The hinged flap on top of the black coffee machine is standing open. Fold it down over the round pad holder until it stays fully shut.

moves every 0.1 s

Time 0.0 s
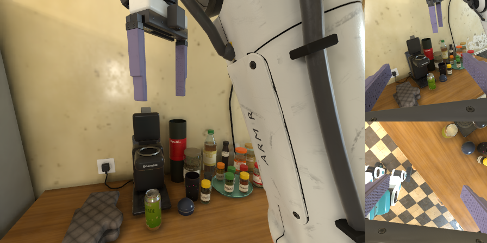C513 R490507343500600500552500585128e508475279 L448499238522509597597503477128e396559172

R500500500500500500460
R498501505502499500460
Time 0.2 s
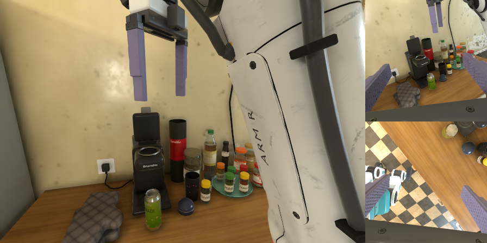C513 R489507343500600501552500586128e508475279 L448499238522509597597503477128e396559172

R496502512504497500460
R493503521507494500460
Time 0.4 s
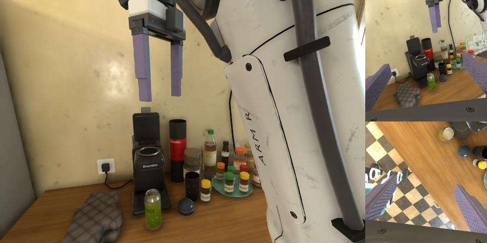C513 R488507346500600505549496587092e507476280 L448499238522509597597503477128e396559172

R491504529509492500460
R489504534511490500460e489505506
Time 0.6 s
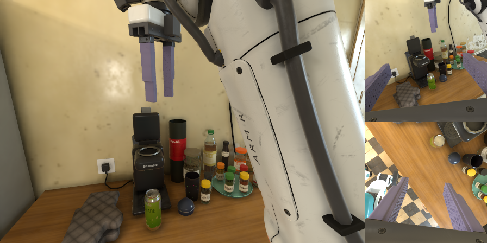C513 R486508353499599512543490590053e506476281 L448499238522509597597503477128e396559172

R487504537513490500460e488505505
R485504538514490500460e492504504
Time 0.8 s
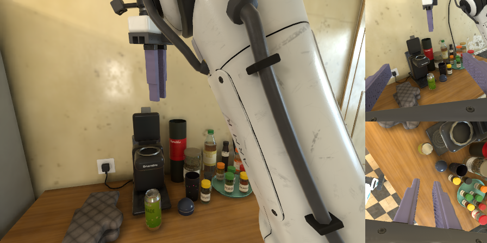C513 R483509362498598521536481591013e504477283 L448499238522509597597503477128e396558172

R486504539514489500476e495503505
R486504539514489500500e493504504
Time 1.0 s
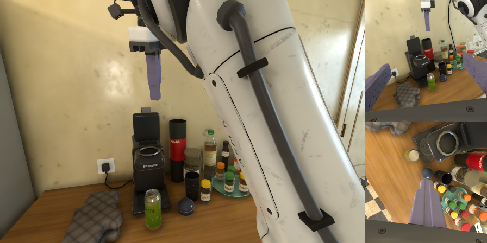C513 R480510370496595531528471592000e502478284 L448499238522509597597503477128e396558172

R485504539513489500500e489506504
R485504538514489500500e491505504
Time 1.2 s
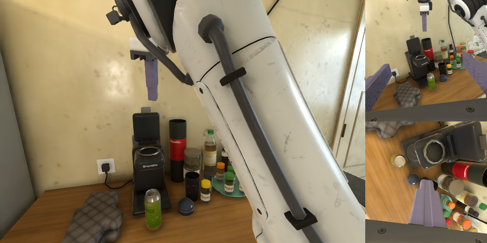C513 R477511379493592540520462590000e500480286 L448499238522509597597503477128e396558172

R486504538514489500500e495503504
R486503538514489500500e497502506
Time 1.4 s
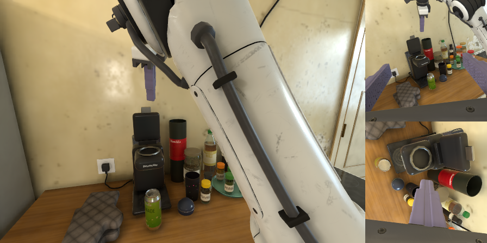C513 R474512387490587548512453588000e499480287 L448499238522509597597503477128e396558172

R486503539514489500500e499501507
R485504538514489500500e500501508
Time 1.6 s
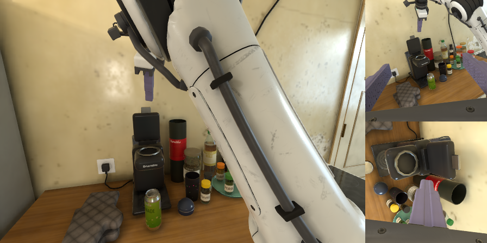C513 R471513396486582556505445583000e499481289 L448499238522509597597503477128e396558172

R485504538514489500500
R487503535513490500500
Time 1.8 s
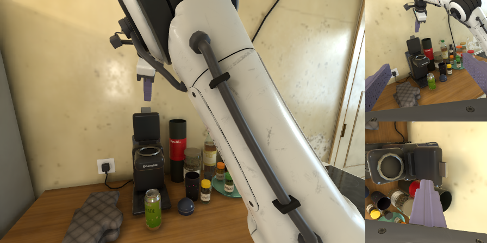C513 R467513404481576562498436577000e499481291 L448499238522509597597503477128e396558172

R488504532511491500500e496505511
R490503527510492501500e496505509
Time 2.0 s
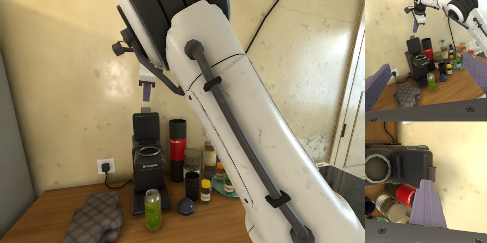C513 R465514411477571566493431572000e498482294 L448499238522509597597503477128e396558172

R492502520508494501500e500502507
R496501511505497500500e502500504
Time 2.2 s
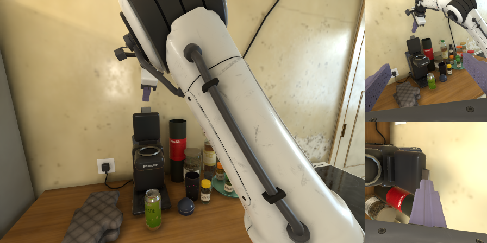C513 R463515415474568569491427568000e498483296 L448499238522509597597503477128e396558171

R499500504502499500500e501499501
hold
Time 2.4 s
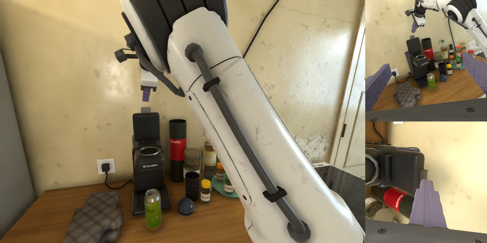C513 R463515415474567569490427567000e498483296 L448499238522509597597503477128e396559172

hold
R499500501
R498502508
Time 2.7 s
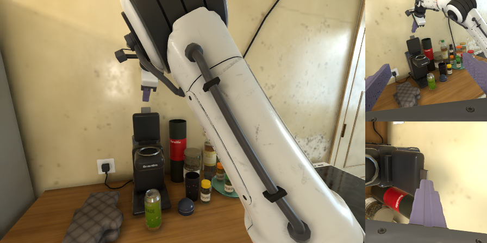C513 R463515415474567570490426567000e498483297 L448499238522509597597503477128e396559172

R497504516
R495506524500500501500
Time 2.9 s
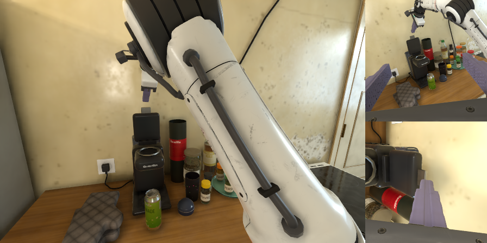C513 R462515419474567569490427567000e498485300 L448499238522509597597503477128e396559172

R494506529
R493507530
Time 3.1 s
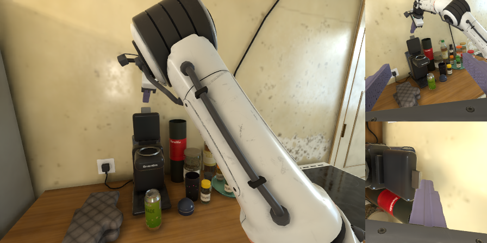C513 R461517425473567569491427567000e498488307 L448499238522509597597503477128e396559172

R493510528500500500500
R492515525
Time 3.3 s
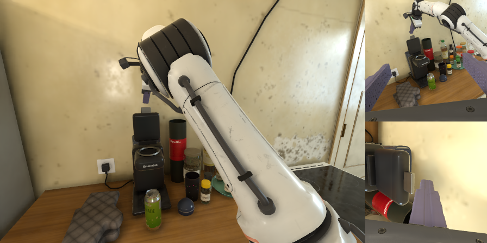C513 R460519431474567569491427568000e497492315 L448499238522509597597503477128e396559171

R492518522
R493518518
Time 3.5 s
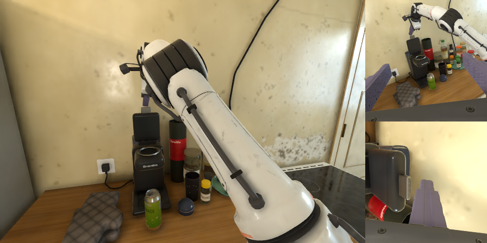C513 R458523436474567569491427568000e497497320 L448499238522509597597503477128e396559171

R495515512
R500511499500500500500
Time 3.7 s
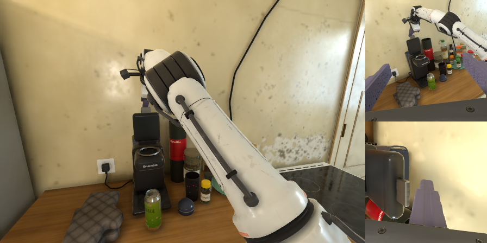C513 R457527439474567569491427568000e497500323 L448499238522509597597503477128e396559171

R505508486499500500500
R508505474497499498500
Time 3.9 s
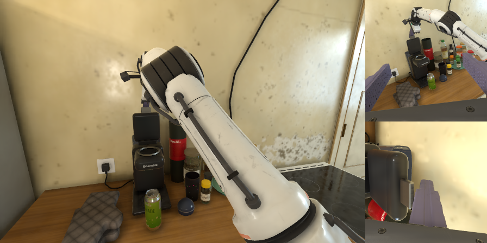C513 R458528437473568569491427568000e496497319 L448499238522509597597503477128e396559171

R509508469494499497500
R510512467491499496500e501485479
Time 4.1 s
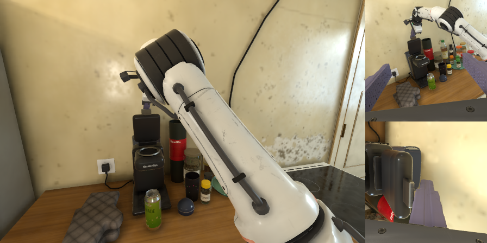C513 R460530430474571566489430571000e495493314 L448499238522509597597503477128e396559172

R510515464489499495500e502488481
R509517464489499494500e500492485
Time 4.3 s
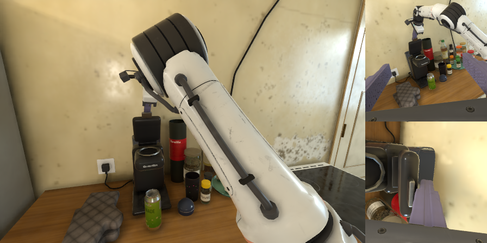C513 R462533422477577560486436576000e496490309 L448499238522509597597503477128e396559171

R508519467488499494500
R507524472488500495500
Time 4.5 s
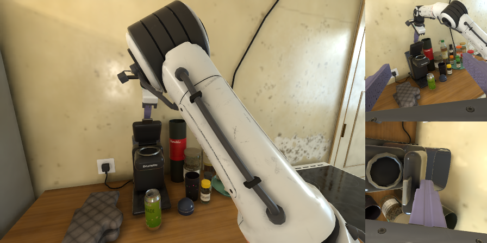C513 R464537415480582553482444581000e496489306 L448499238523509597597503477128e396558172

R506527476488500496500
R504527481490499496500
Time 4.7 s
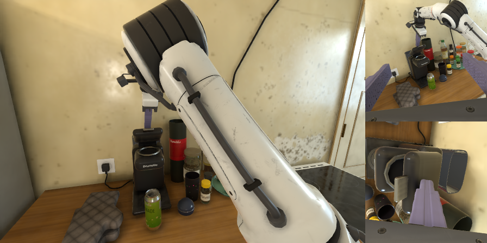C513 R465543409482587546481451585000e495489306 L448499238522509597597503477128e396558172

R503525487493499497500
R502522491496500498500
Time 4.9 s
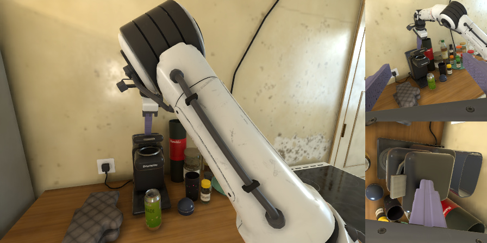C513 R466548406484590541479457588000e494489305 L448499238522509597597503477128e396558172

R502517494
R501513496
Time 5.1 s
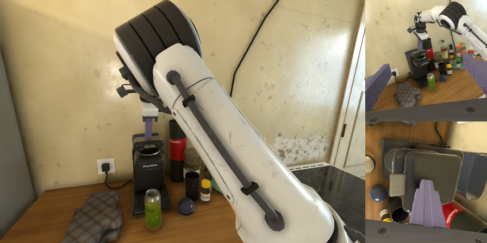C513 R466552404485591540479458588000e493489304 L448499238522509597597503477128e396558172

R501510497
R500508498
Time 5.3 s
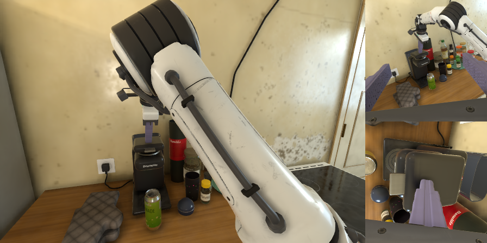C513 R466554404485591540479458588000e492489303 L448499238522509597597503477128e396558172

R500506500
hold
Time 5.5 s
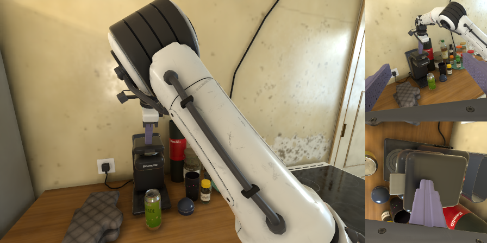C513 R466555403485591540479458588000e492490303 L448499238522509597597503477128e396558172

hold
hold
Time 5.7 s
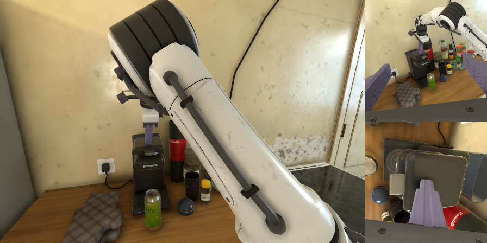C513 R466556403485591540479458588000e492490303 L448499238522509597597503477128e396558172

R501488500e506496500
R501473498500500500540
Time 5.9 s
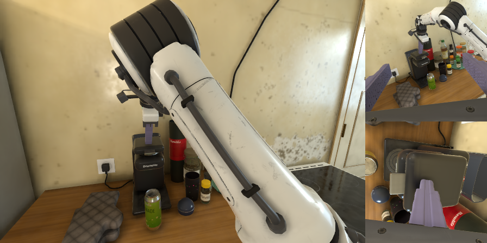C513 R467554403485591539479458588000e493489303 L448499238522509597597503477128e396558171

R502459491500500500540
R504453483500500500540
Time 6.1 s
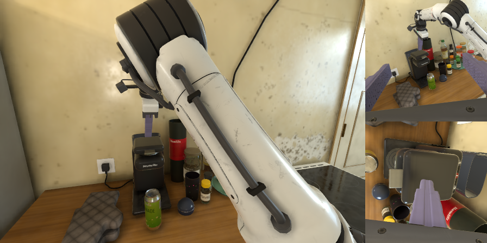C513 R467545402485591539479458588000e494487302 L448499238522509597597503477128e396558171

R506454475500500500540
R509460470500500500540
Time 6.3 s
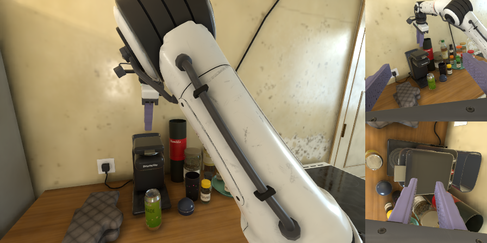C513 R468535396485591540479458588040e496484297 L448499238522509597597503477128e396558172

R509471470500500500540e510487475
R507483476499500500540e508490479
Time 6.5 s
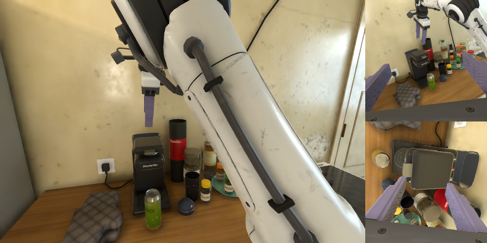C513 R470528390485590540479457588080e498481291 L448499238523509597597503477128e396558172

R503493487499500500540
R501499496499500500528
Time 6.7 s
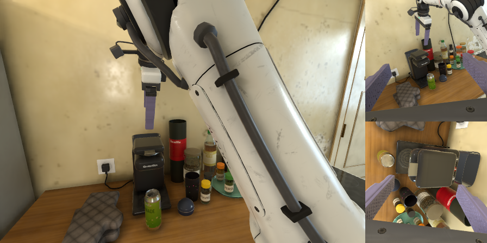C513 R471526386485590540479458588120e499481288 L448499238522509597597503477128e396559172

hold
R500500500500500500500
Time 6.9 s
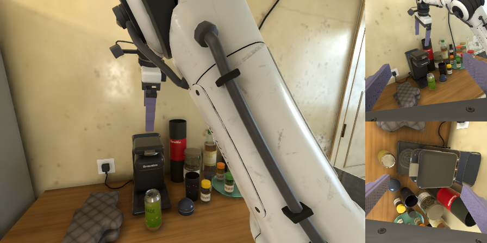C513 R471526386485591539479458588128e499480288 L448499238522509597597503477128e396559171

R500500500
hold
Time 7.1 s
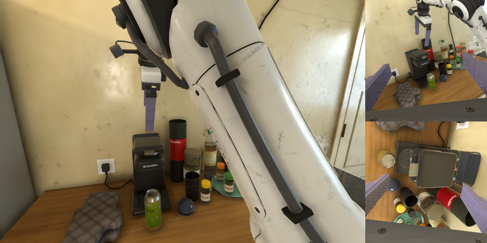C513 R471526386485591539479458588128e499480288 L448499238522509597597503477128e396559172

hold
hold
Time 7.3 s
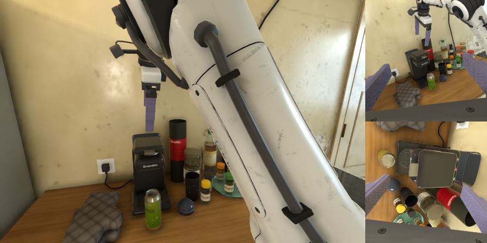C513 R471526386485591539479458588128e499480288 L448499238522509597597503477128e396559172

hold
hold
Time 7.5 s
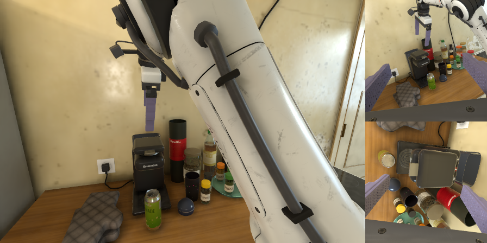C513 R471526386485591539479458588128e499480288 L448499238522509597597503477128e396559172

hold
hold
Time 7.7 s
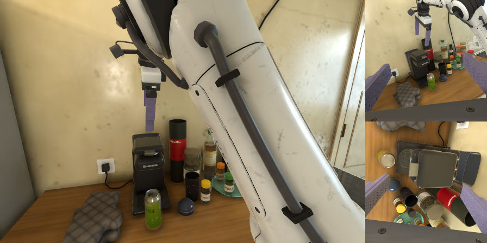C513 R471526386485591539479458588128e499480288 L448499238522509597597503477128e396559172

done
